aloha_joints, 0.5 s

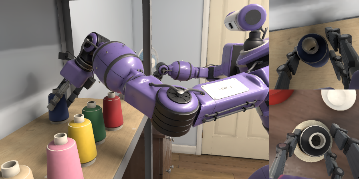R joints 31 74 2 105 -114 71 14, 611 -420 74, 49 7 -87, 14 -99 0, 59. L joints 90 65 -34 90 56 -85 -140, 781 263 288, 64 4 -77, 7 -100 0, 59. Torso joints 428. Camera 350 919 521, 22 -94 -26, -97 -22 -3
[1.578, 1.142, -0.597, 1.565, 0.983, -1.480, -2.440, 0.46, 0.542, 1.286, 0.042, 1.825, -1.985, 1.234, 0.251, 0.46, 0.428]

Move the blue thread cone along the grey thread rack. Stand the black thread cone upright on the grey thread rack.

[1.634, 1.141, -0.591, 1.539, 1.004, -1.523, -2.462, 0.33, 0.576, 1.351, 0.089, 1.843, -1.909, 1.301, 0.268, 0.33, 0.428]
